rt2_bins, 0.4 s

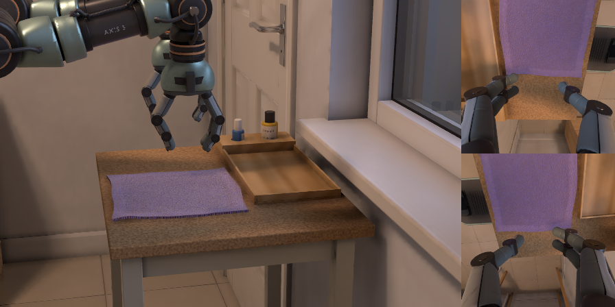R 612 -101 133, 0 8 -100, 100 0 0, 45, tips 0 -31 146, 12 30 147, -12 31 147. L 612 96 132, 0 -8 -100, -100 0 0, 64, tips 0 41 146, 12 -40 147, -12 -40 147. Base. Camera 467 -1374 510, 16 94 -30, 99 -17 0

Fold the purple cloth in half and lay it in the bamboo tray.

0 123 129 91 128 128 128 125 128 120 128 128 136 128 128 135 128 123 124 91 125 133 128 125 128 128 128 128 128 128 128 128 128 128 128 128
